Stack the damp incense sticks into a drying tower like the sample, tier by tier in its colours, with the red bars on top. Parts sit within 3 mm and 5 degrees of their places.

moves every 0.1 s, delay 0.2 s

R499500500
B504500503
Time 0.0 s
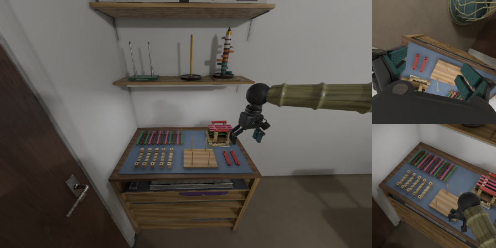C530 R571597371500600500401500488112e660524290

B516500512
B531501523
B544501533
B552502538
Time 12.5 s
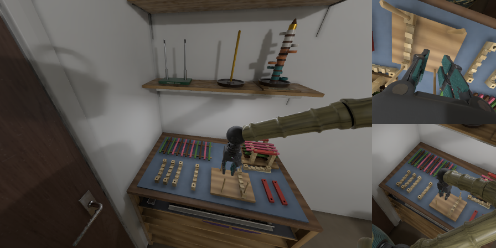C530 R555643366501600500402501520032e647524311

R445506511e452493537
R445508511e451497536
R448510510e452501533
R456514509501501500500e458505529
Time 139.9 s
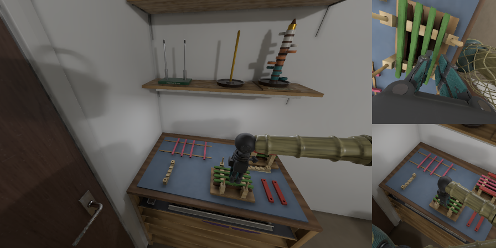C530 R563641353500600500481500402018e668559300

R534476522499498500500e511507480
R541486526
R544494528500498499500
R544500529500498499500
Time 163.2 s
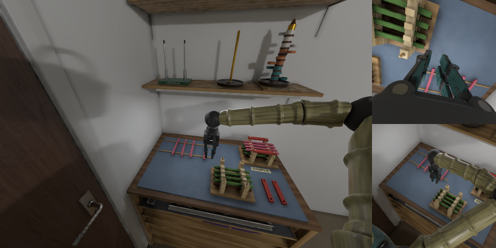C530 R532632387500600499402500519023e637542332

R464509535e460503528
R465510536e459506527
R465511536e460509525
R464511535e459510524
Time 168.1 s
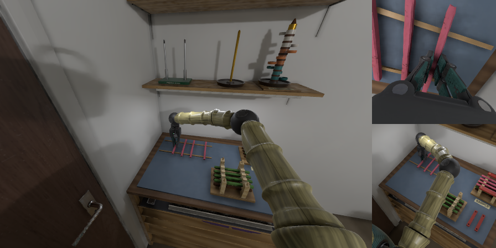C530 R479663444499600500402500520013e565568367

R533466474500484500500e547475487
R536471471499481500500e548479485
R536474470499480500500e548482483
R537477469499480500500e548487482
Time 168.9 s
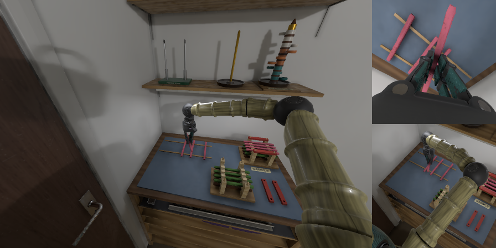C530 R506637423499600501403500476013e603550356

R541487467498480500500e545497473
R541488467498480499500e544499471
R541489467499480499500e543500469
R541490467499480500500e543503467
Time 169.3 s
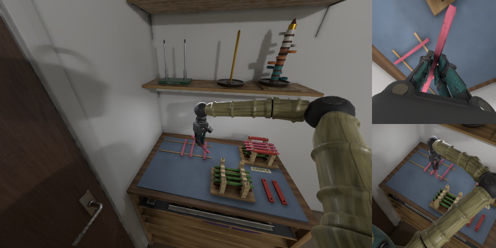C530 R523631410499600501414500449013e623547345

R541491466499480500500e543506465
R541493466499480499500e541508464
R541495466499480499500e540510462
R541496466499480499500e539513460
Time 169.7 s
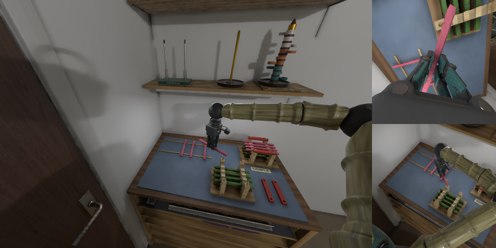C530 R541626396499600501433500426013e642548330

R541498467499480500500
R536503471499480500500
R528508477499481499500
R516512487499485499500
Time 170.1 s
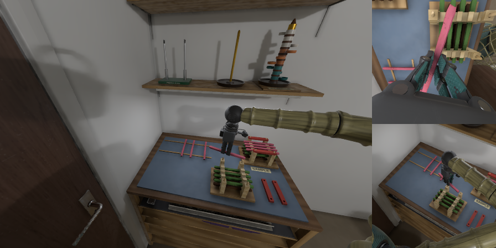C530 R559624382499600501457500410013e659554313

R505513495499489499500
R500511499
R499507500
R500503500500500500500
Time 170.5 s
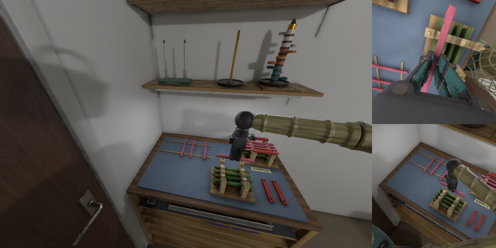C530 R567629376500600500479500402013e665558305

hold
hold
R499499500
hold
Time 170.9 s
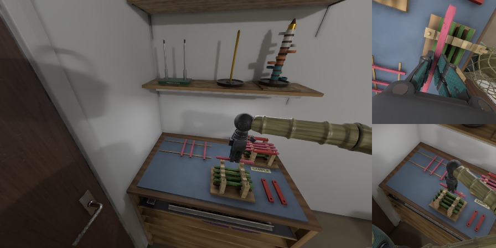C530 R567631376500600500480500402013e665559306

hold
R499499499
R498499499
hold
R499499500
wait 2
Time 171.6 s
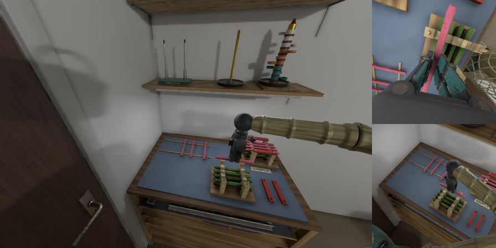C530 R567631375500600500480500402013e665558306

R499507500
R499516501500499500500
R500522501e501511503
R500524500e501512503
R500521499e500507502
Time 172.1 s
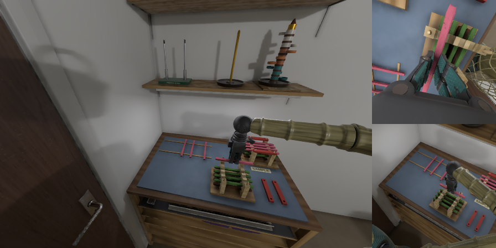C530 R567635376500600500481500402013e665559307

R499514499
R499508500
R499505500
hold
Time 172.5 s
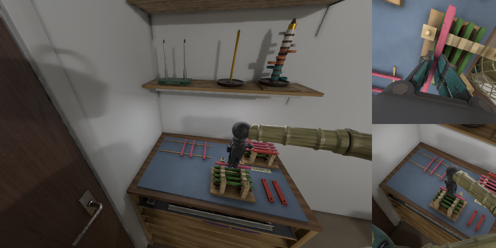C530 R567643376500600500481500402013e665562308

hold
hold
R499500499500500500504
hold
R500500500
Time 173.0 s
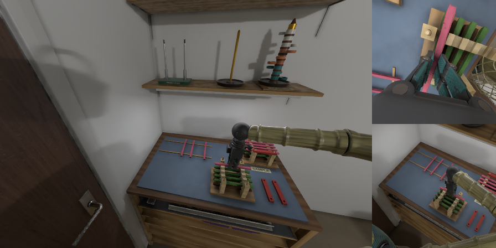C530 R567644376500600500481500402013e664563308

hold
hold
hold
hold
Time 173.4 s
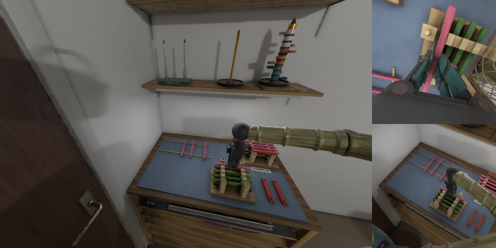C530 R567644376500600500481500402017e664563308

hold
R499490499
R499478500500501500500
R495466503501506500500
R489461508500511500505e493487507
R477470519500515500500
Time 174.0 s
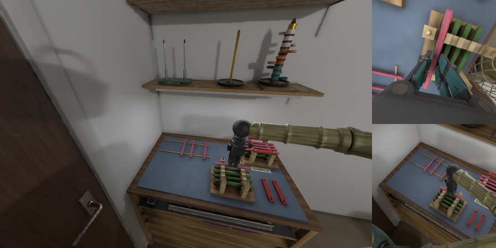C530 R567638376500600500479500402017e665561307

R466486528500518500500
R460497533500520499500
R460501534500520499500
R460503534500520500500e463493538
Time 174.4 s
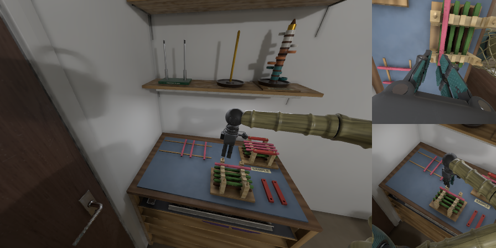C530 R556628385500600500457500410022e657555315

R460505534501520501500
R461508533501519500500
R461509533501519500500
R461511533501520500500e460501530
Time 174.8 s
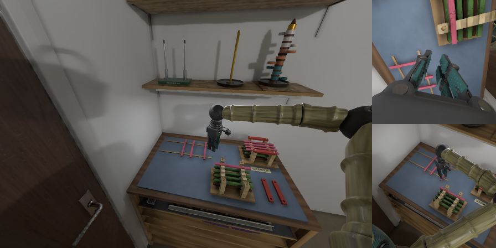C530 R539630399500600499432500427022e640550332

R461512533501520500500e459504529
R462513533501520501500e459505527
R462514533501520501500e457506526
R462516532501520500500e456507524
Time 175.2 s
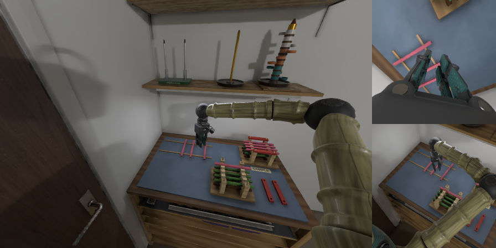C530 R522635413500600499414500449022e622549346

R463518532501519500500e455508522
R464521531501519500500e456512520
R467523529501520500500e458515518
R473525524502520500500e464516515
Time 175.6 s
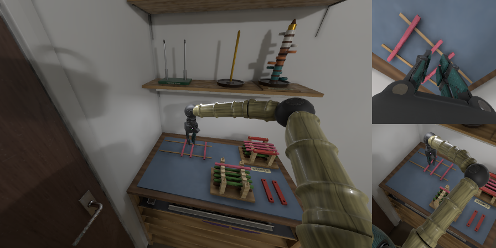C530 R506642427500600499403500477022e602552357

R480526518502519500500e472515511
R489522509501517500500e484511506
R497517503501515500500e494508503
R501512501501510500500e499505501
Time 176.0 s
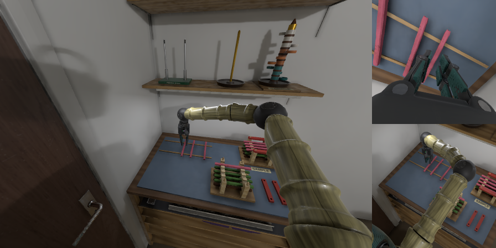C530 R495652436500600499400500505022e586559363

R501508500501504501500
hold
R500501499500500500500
R500499500
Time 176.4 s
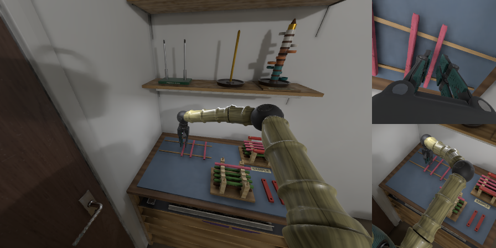C530 R494657436500600500402500518022e584561364

hold
hold
hold
R501500499
hold
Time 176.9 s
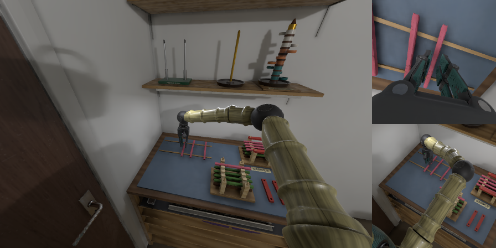C530 R494657436500600500402500518022e584561364

hold
hold
R499504506
R499509511
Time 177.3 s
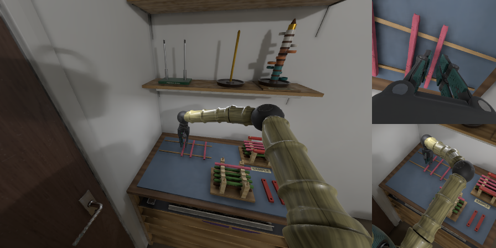C530 R495657436500600500402500517022e584561364

R500514512
R501517511
R501516506
R500512502
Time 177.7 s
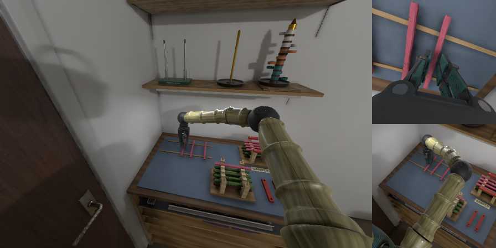C530 R495661440500600499402500517022e582564365

R500507500
R500505499e502505500
hold
R500501500
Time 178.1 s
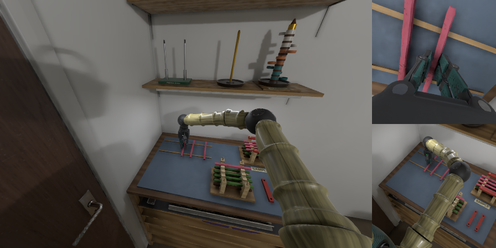C530 R495666442500600500402500517022e580567366

hold
R499499500500500500490
hold
R500500500
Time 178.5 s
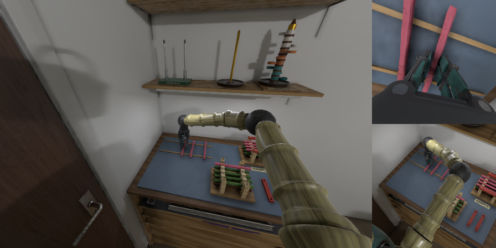C530 R495667442500600500402500517022e580568366

hold
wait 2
R501490499
R502479497500499500500
R506464492500494500500e514480494
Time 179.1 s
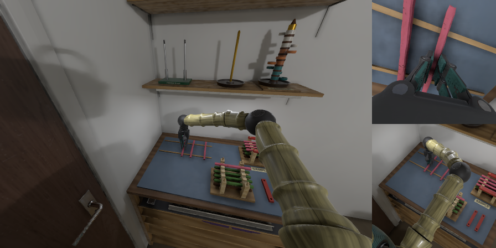C530 R495667442500600500402500517013e580568366

R512455486500489500500e523476491
R519453480500485500500e532474487
R525459473500482500500e538475484
R529466468499480500500e543480481
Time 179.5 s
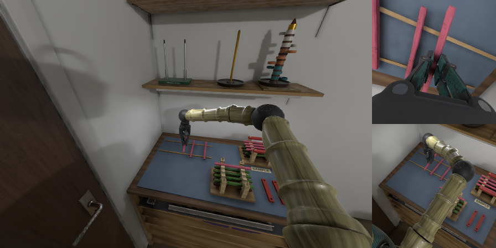C530 R498653438500600500400500509013e586560363

R532471466499480500500e545484479
R534476464499480500500e545486477
R535479462499480499500e545489475
R536482460499480499500e546493473
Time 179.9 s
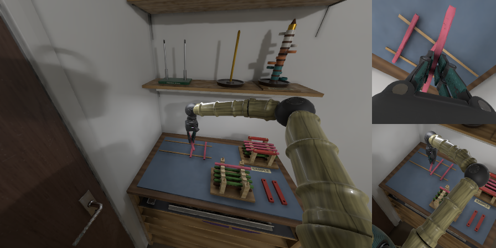C530 R510638426499600501402500481013e604551355

R536486460499480500500e545495471
R538488460499480500500e545499469
R538490459499480499500e544502468
R537492459499480499500e543504467
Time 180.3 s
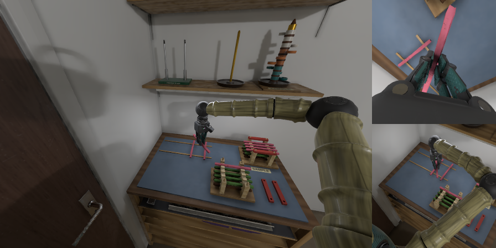C530 R525630410500600501411500454013e624547343

R537494459498480500500e541505465
R538496459498480500500e540508463
R538498459499480499500e540512461
R537499459499480499500e538514460
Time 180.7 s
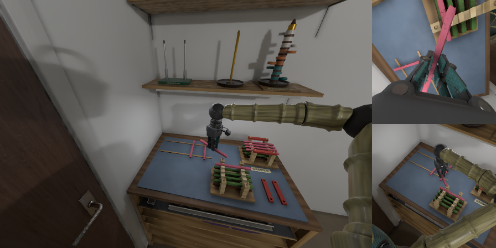C530 R542626393500600501429500430013e643548329

R536501460499480500500e535516459
R532502465499480500500e531518462
R526505472499480499500
R515509484499482499500
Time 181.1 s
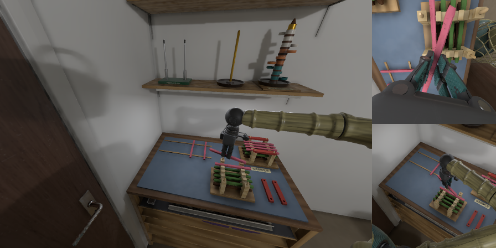C530 R558625376500600501452500412013e660554311

R505512493499485499500
R501510498499491500500
R500507499499496500500
hold
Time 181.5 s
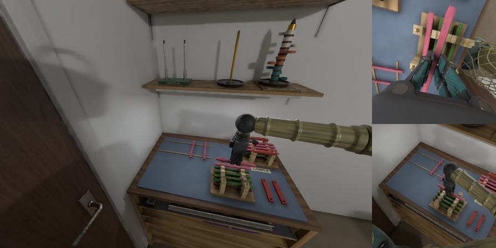C530 R566629368500600500477500403013e667559303

hold
hold
hold
hold
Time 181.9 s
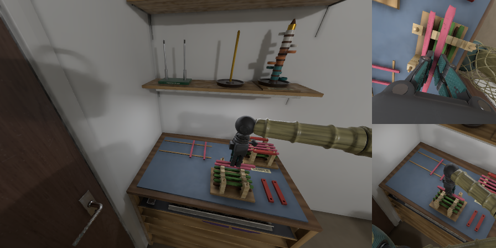C530 R566631368500600499481499402013e667560303

R499500500
hold
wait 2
R499507500
R499516501
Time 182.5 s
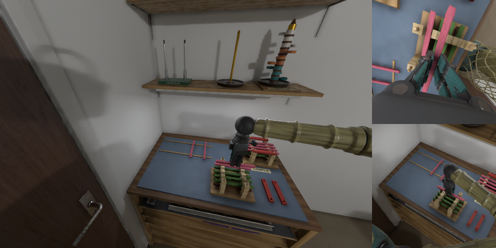C530 R566631368500600499480499402013e667560303

R499522501
R499524500
R499520499
R499513499501500500500e501508501
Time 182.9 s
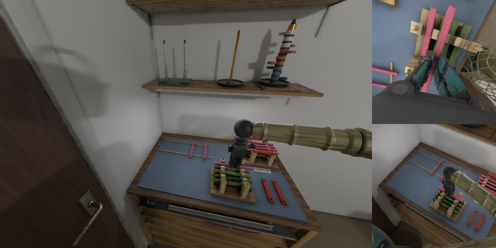C530 R566637368500600499481499402013e666561304

R499508500
R500506500
R500503500
hold
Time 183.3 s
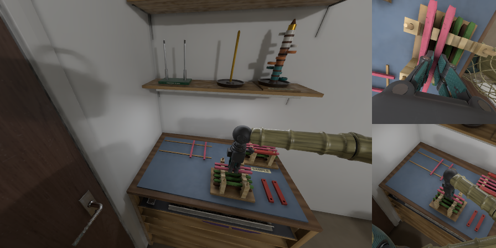C530 R565644368500600500481500402013e666564305

hold
R499499499500500500504
hold
hold
